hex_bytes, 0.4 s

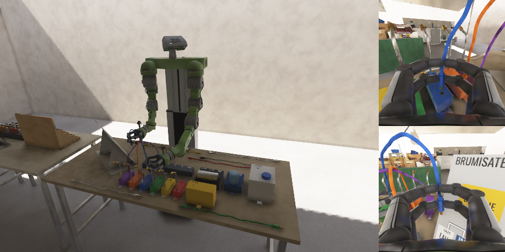R -419 628 1310, -41 5 -91, -91 0 41, 0, tips 17 -13 133, 18 3 131, -18 9 131, -18 -15 131. L -275 714 1117, -75 4 -66, -66 0 75, 0, tips 18 9 130, 18 -6 130, -18 -12 130, -18 12 129. Base. Camera 827, -1 38 93, 100 3 0

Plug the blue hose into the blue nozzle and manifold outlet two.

800800800800800800FFF8008008008008008008008008008008008007D1800834800800800FFF800800800800800800800800800800800800800800800
